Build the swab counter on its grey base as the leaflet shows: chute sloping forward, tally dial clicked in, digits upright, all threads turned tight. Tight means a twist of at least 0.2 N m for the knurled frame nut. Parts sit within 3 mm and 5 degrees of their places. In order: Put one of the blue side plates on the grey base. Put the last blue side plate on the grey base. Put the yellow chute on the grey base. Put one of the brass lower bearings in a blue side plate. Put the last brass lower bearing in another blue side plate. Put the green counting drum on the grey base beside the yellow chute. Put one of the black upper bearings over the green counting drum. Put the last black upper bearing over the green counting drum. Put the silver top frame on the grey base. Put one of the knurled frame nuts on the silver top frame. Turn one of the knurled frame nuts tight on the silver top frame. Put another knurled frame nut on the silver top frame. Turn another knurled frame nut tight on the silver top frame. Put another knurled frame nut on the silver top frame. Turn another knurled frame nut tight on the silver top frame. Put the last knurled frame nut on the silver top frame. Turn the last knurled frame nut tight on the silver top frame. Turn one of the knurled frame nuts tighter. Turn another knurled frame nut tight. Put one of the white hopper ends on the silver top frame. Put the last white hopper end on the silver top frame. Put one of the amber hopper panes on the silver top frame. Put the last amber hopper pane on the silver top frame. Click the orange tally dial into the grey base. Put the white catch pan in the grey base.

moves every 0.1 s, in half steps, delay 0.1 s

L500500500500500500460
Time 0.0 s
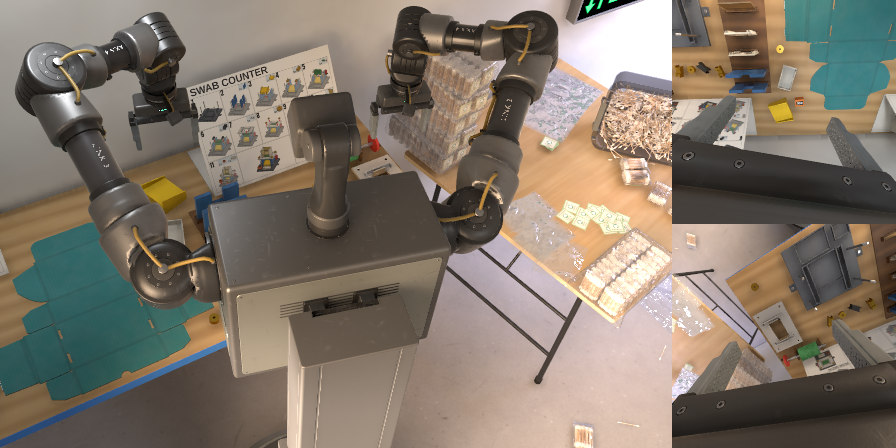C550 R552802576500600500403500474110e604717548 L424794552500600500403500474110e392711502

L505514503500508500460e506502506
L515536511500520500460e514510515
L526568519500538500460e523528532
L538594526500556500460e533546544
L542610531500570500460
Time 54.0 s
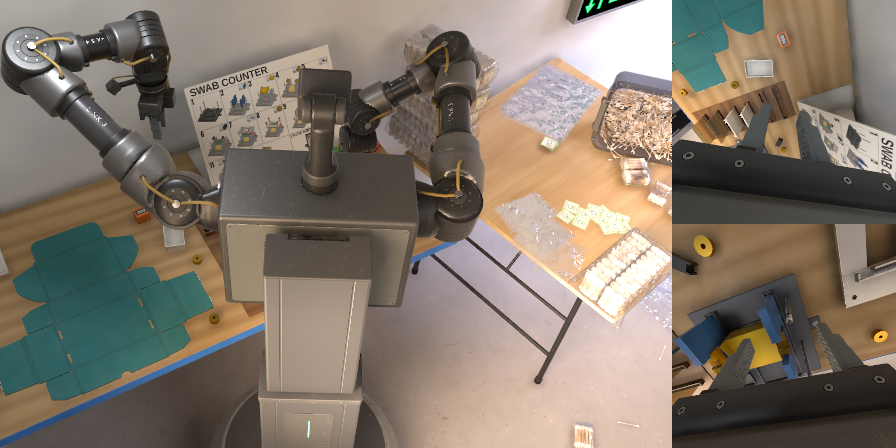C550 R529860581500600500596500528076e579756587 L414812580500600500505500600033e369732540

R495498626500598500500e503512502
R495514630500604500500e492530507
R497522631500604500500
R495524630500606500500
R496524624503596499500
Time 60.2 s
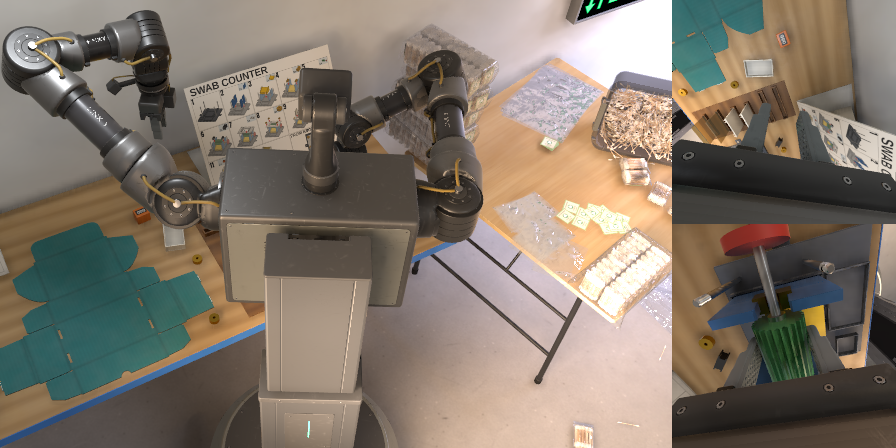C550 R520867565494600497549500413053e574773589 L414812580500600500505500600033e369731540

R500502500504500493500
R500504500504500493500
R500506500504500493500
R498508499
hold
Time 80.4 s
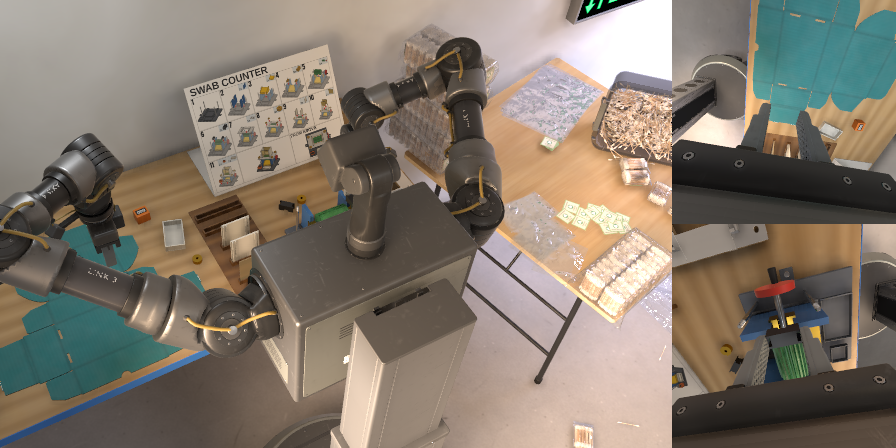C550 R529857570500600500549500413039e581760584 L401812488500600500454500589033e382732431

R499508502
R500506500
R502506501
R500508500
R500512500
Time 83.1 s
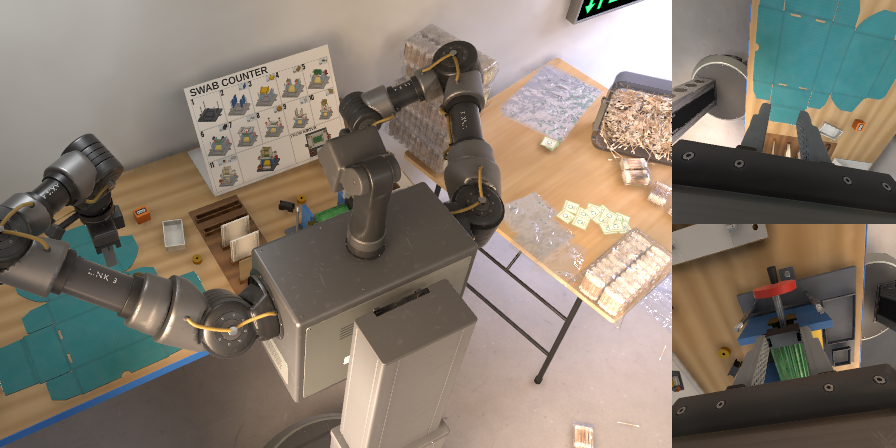C550 R529859570500600500549500413039e581762584 L401812488500600500454500589033e382732431

hold
hold
hold
R500508500
R502514501
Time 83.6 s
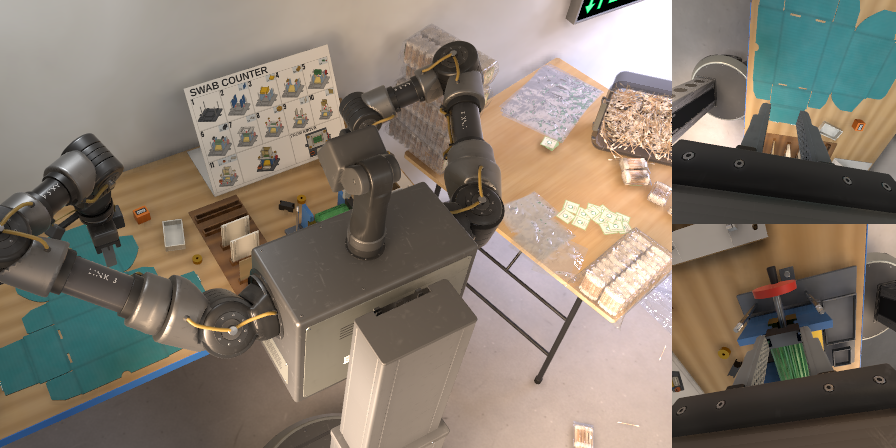C550 R529859570500600500549500413039e581763584 L401812488500600500454500589033e382731431

R503514499
hold
R500500500
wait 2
R500500500500500500511
hold
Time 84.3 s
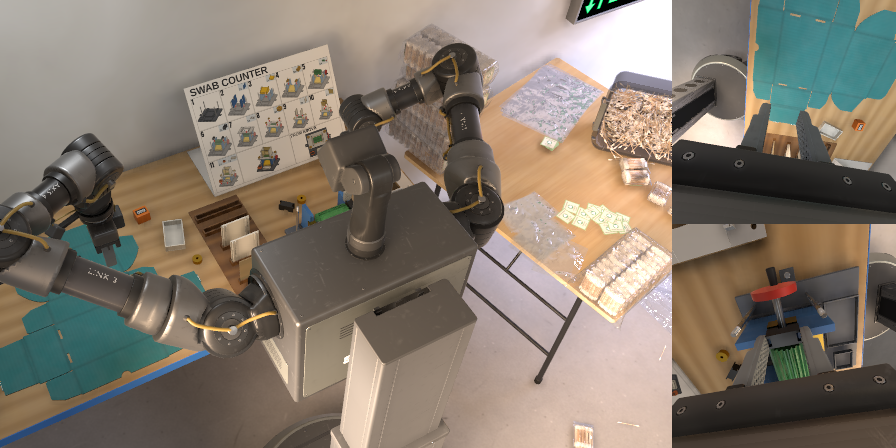C550 R529862570500600500549500413039e581764584 L401812488500600500454500589033e382731431

hold
hold
hold
hold
R494478503500496500512
R479458509500490500500e487460495
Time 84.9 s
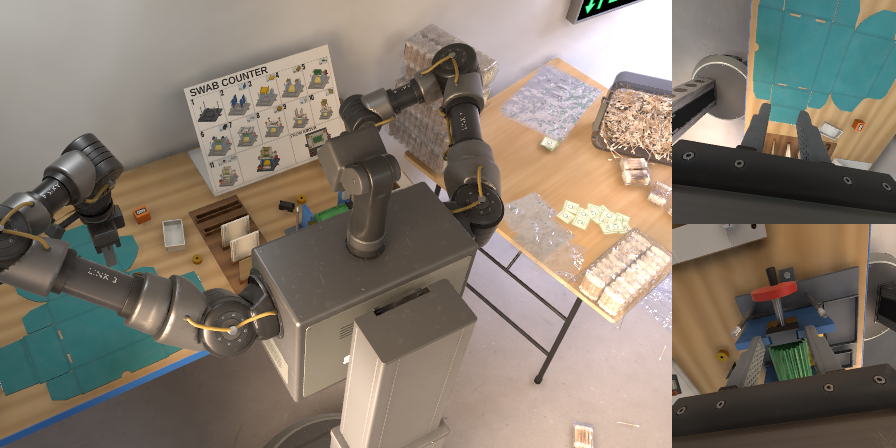C550 R529861570500600500550500413062e581763584 L401812488500600500454500589033e382732431

R445456524500470500500
R411476539501448498500
R387494549501434498500
R382512550500430500500
R394542545500434500500
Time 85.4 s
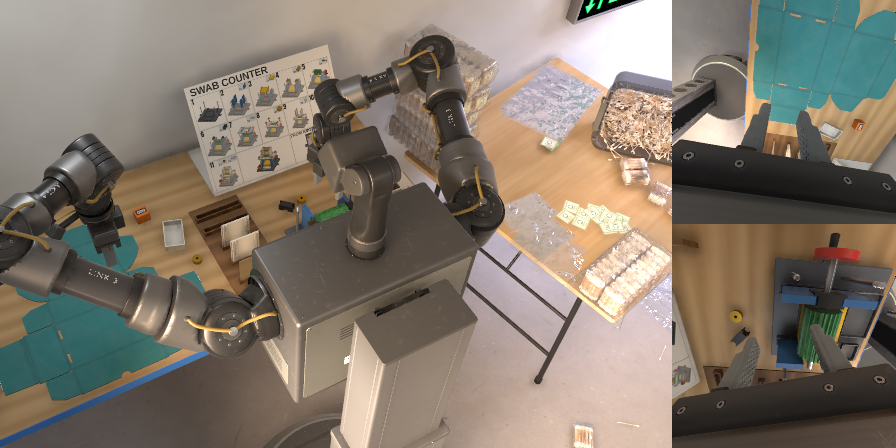C550 R508855580501600500581500442062e562758582 L401812488500600500454500589033e382732431

R408570540500442500500
R425582535502454501500e409552478
R437578531502468501500
R453564522502480501500
R470548513502490501500
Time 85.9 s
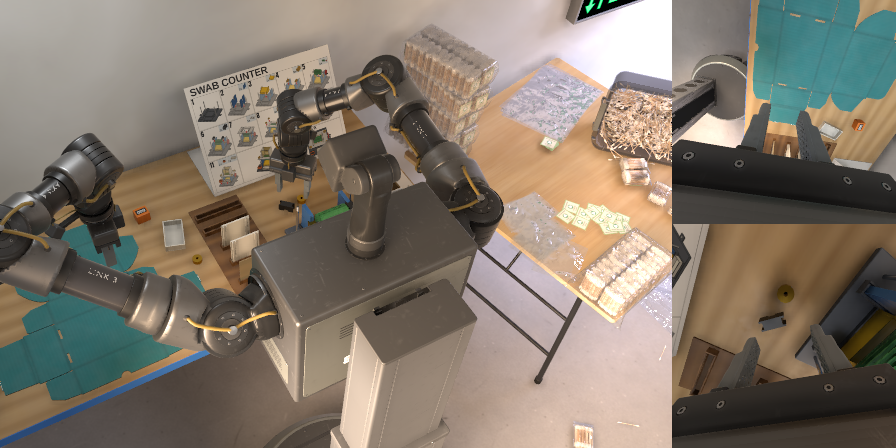C550 R489873588501600500597499474062e540771576 L401812488500600500454500589033e382732431

R486526508
hold
hold
hold
hold
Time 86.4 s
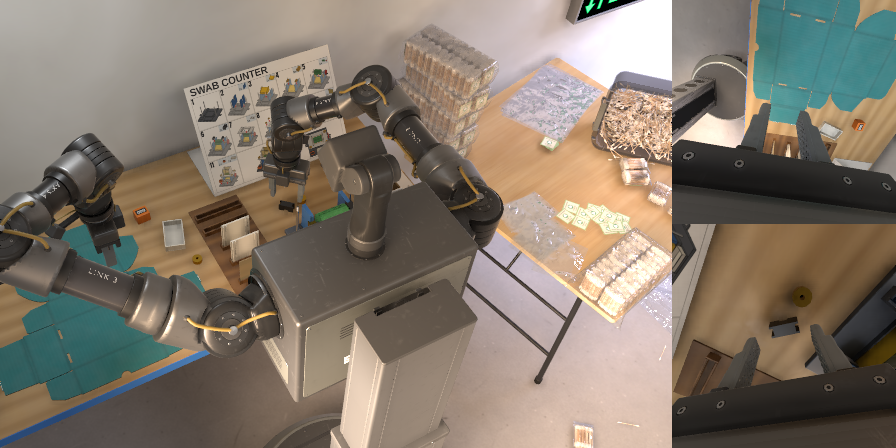C550 R487876589500600501597500476062e538773575 L401812488500600500454500589033e382732431

R501518498
R501536498
R502542497497500501500
R500532500
R503518499
hold
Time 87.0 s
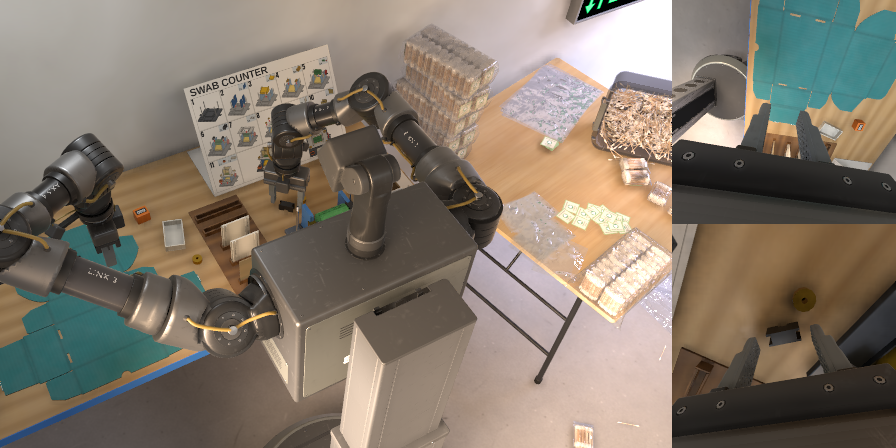C550 R487883588500600500597500476062e537779575 L401812488500600500454500589033e382732431

hold
R500500500
hold
R500500500500500500460
R500500500500500500460
R500500500500500500460
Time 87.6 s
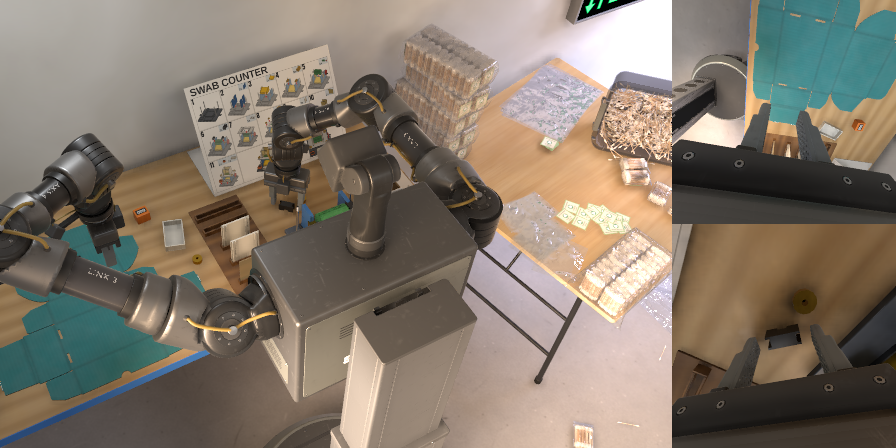C550 R488884588500600500597500476058e537779575 L401812488500600500454500589033e382732431

R500500500500500500460
R500500500500500500460
hold
R500486500
R501464498
R506432490500508500500
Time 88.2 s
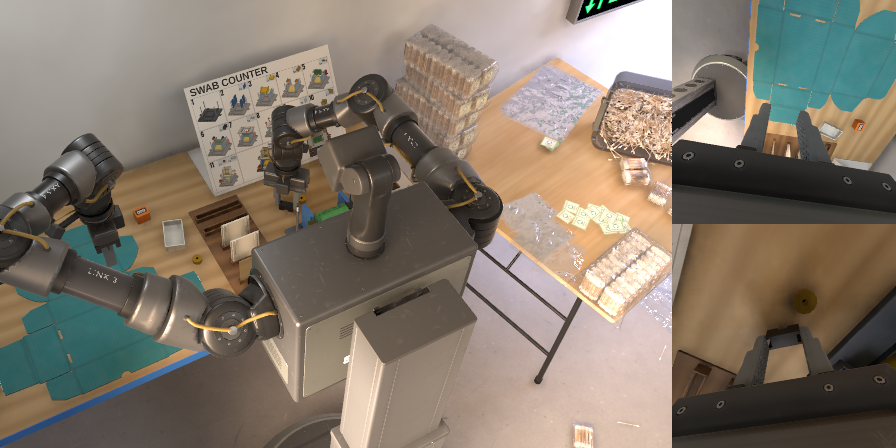C550 R487882588500600500597500476039e538777575 L401812488500600500454500589033e382732431

R514406476500518500500
R524392458500530500500e545418514
R534390444500544500500
R543402428499558497500
R552422412499572497500
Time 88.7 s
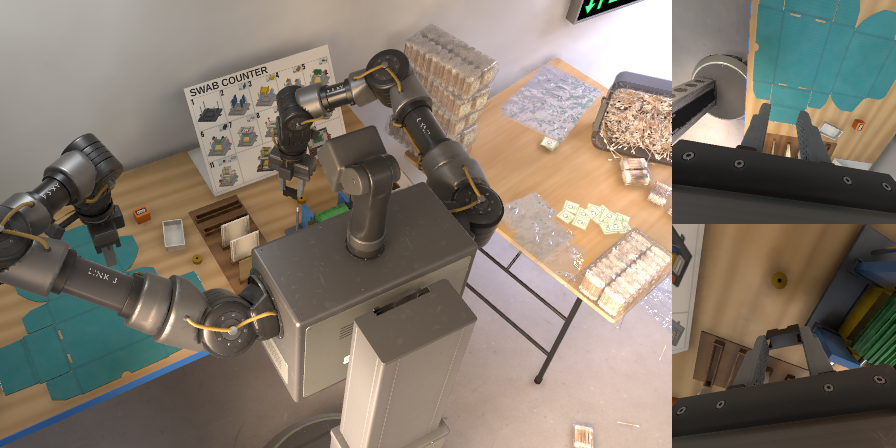C550 R493859579499600501588501453039e549760579 L401812488500600500454500589033e382732431

R556454405498576499500
R556490410500570500500e530494508
R544518426498552499500e508496502
R528532451498530499500e494502499
R515530474498514499500e493512501
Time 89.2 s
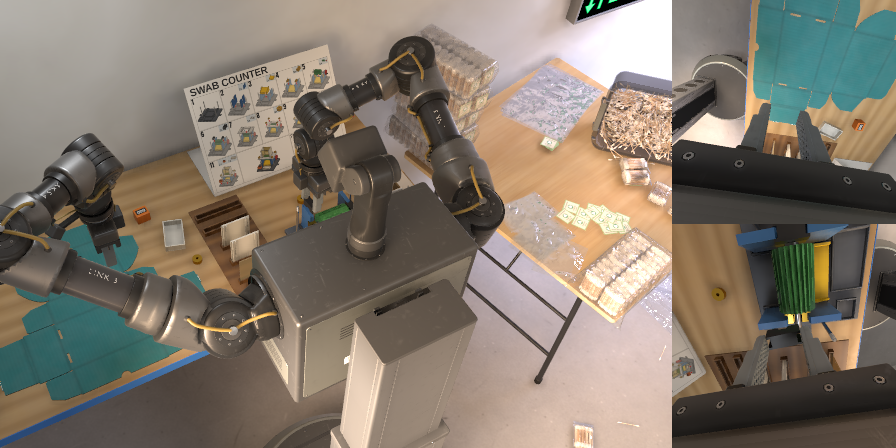C550 R505853559500600501552501415039e555757580 L401812488500600500454500589033e382731431

R506518490e497510501
hold
hold
hold
R502504501499498502500
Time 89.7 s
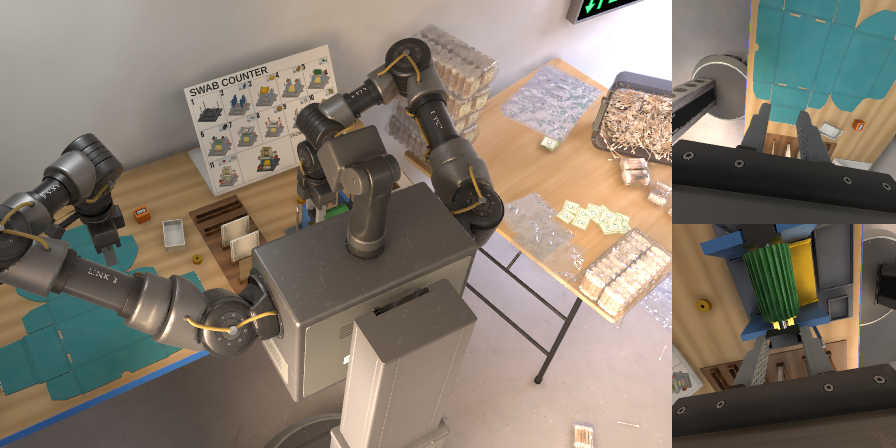C550 R506856557500600501549500413039e554759580 L401812488500600500454500589033e382732431

R501510503497498501500
R501512503
R502508501
R501506498
R501506498
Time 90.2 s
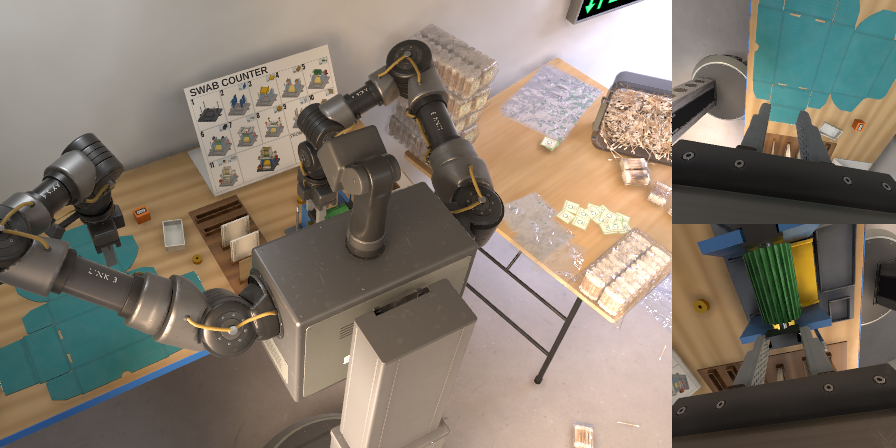C550 R506858558500600499550500413039e555760581 L401812488500600500454500589033e382732431

R500510500
R500510500
R500508500
hold
hold
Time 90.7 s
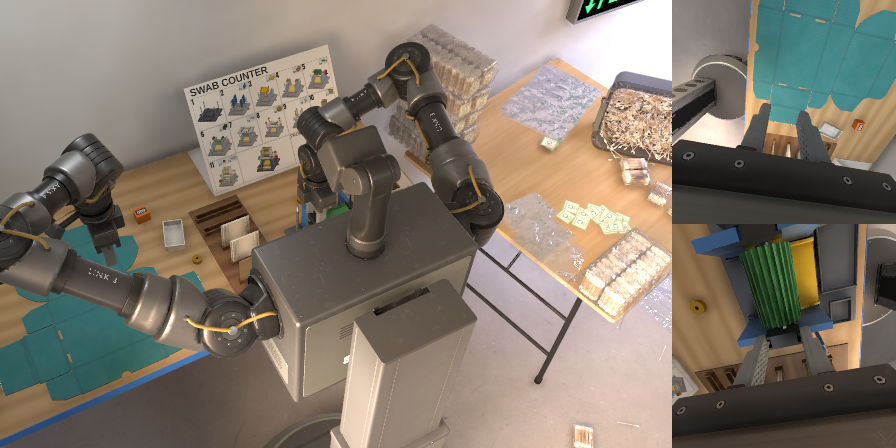C550 R506860557500600499550500413039e555762581 L401812488500600500454500589033e382732431

hold
R500506500
R500512500
R500512500
hold
hold
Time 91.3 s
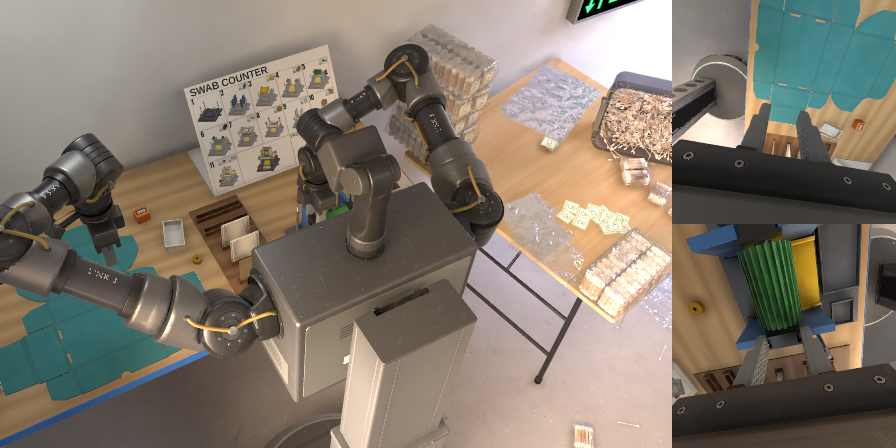C550 R506862558500600499550500413039e554763581 L401812488500600500454500589033e382732431

hold
R500500500500500500510
hold
hold
hold
hold
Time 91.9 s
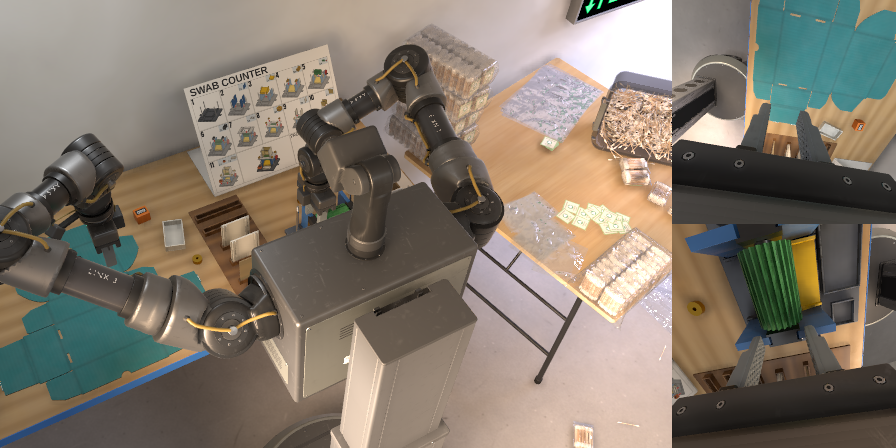C550 R506862558500600500550500413049e554763581 L401812488500600500454500589033e382732431

hold
R503476506500500500505
R509454521
R523452557
R543466591
R567480605e593478511
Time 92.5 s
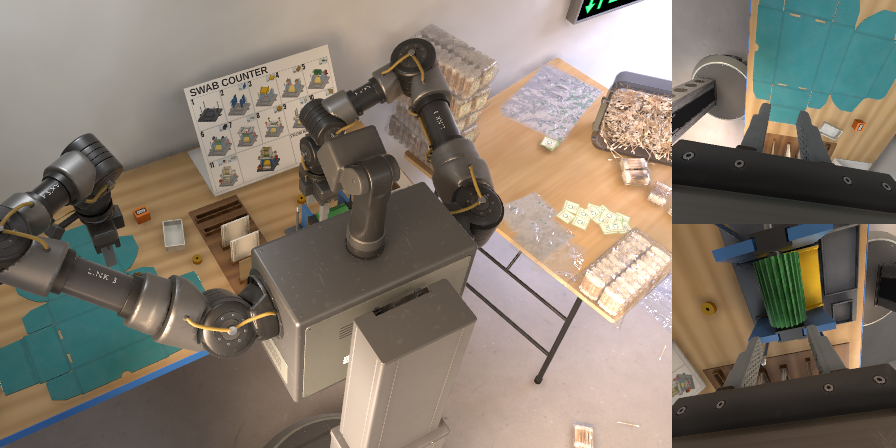C550 R509854565500600500550500413054e563758582 L401812488500600500454500589033e382732431

R583486605e599482508
R590490602e597490504
R586498604e584502502
R578518602e562512501
R571540602
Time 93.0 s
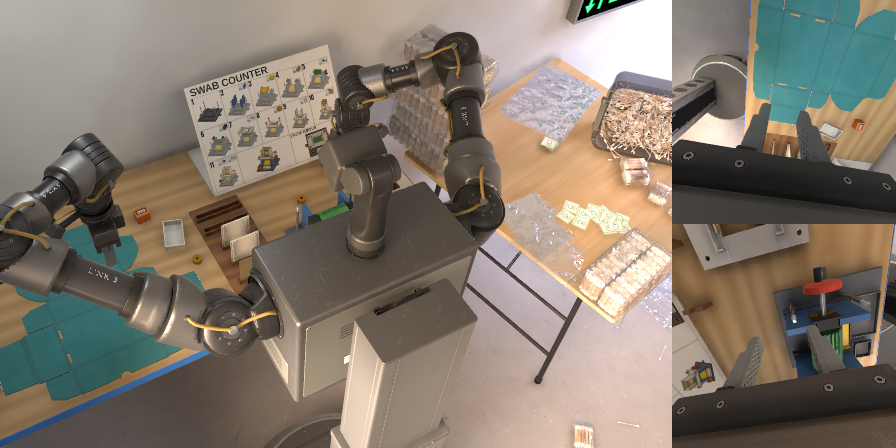C550 R529852591500600499550499413054e584757583 L401812488500600500454500589033e382732431

R570558600
R566566598503500499500
R561566587
R553560576e504552505
R539548557e502548504
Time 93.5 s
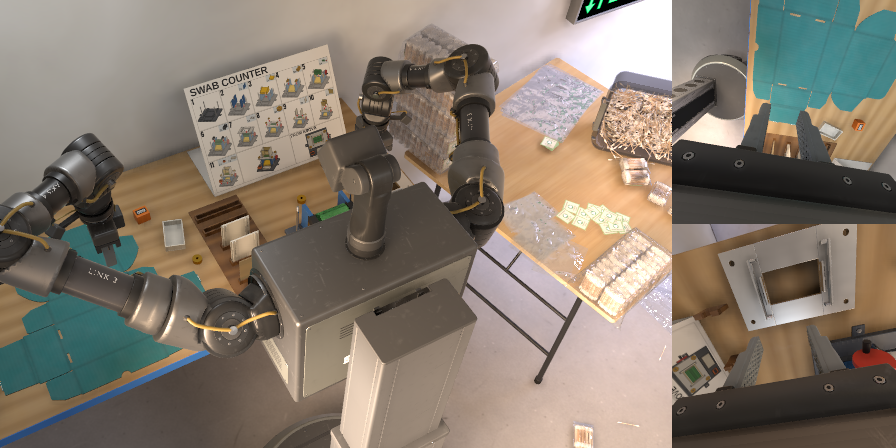C550 R545866614500600499550499413054e589768584 L401812488500600500454500589033e382732431

R526538540e496536502
R511522520
hold
hold
hold
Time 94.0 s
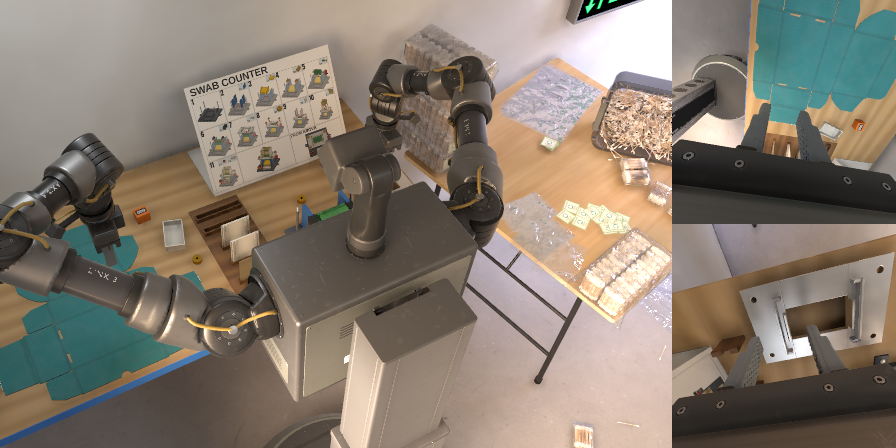C550 R550873621500600500550500413054e589772585 L401812488500600500454500589033e382731431

hold
hold
R498500499
hold
hold
R500500500
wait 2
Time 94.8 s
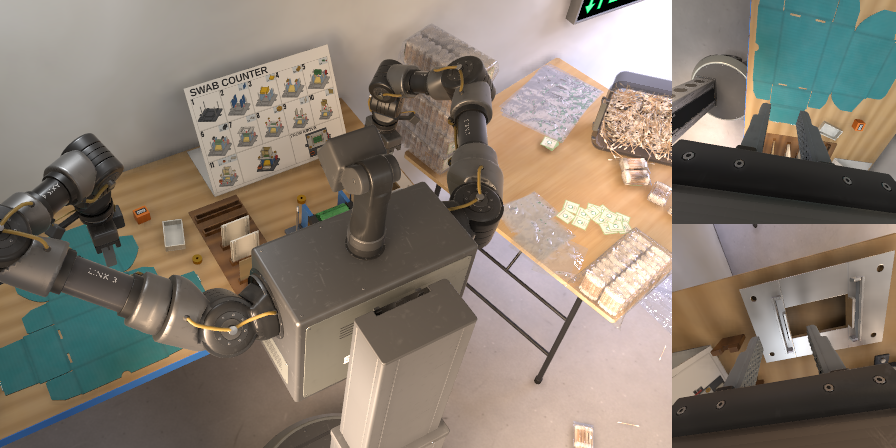C550 R550873621500600500550500413054e588772585 L401812488500600500454500589033e382731431

R500506500500500500480
R500514500
R500526500
R500534500
R498538499
R500534500
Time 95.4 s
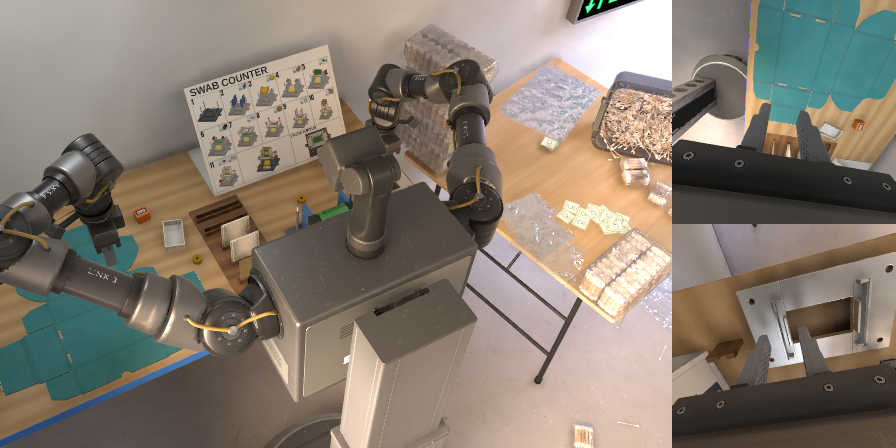C550 R550878621500600500550500413034e587777585 L401812488500600500454500589033e382731431

R500522500
hold
hold
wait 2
R500500500500502500466
hold
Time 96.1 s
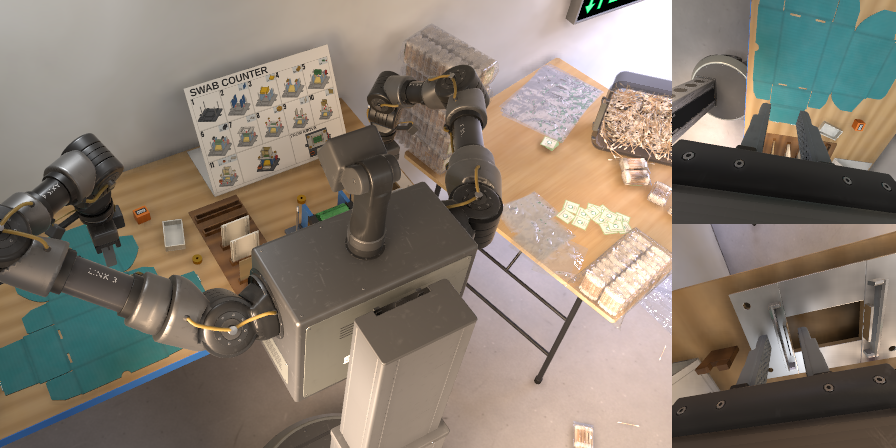C550 R549882621500600500550500413034e586779585 L401812488500600500454500589033e382731431

R501500498500500500500
hold
hold
hold
R500496500
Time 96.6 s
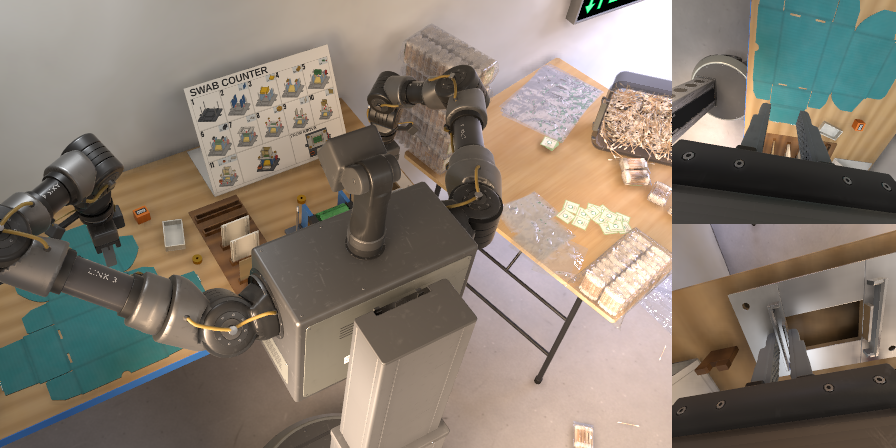C550 R549882621500600500549500413012e586779585 L401812488500600500454500589033e382731431

R500480500
R497458494500496500500
R486432476500484500500
R473412455498468499500e511432497
R461404434498450499500e507426495
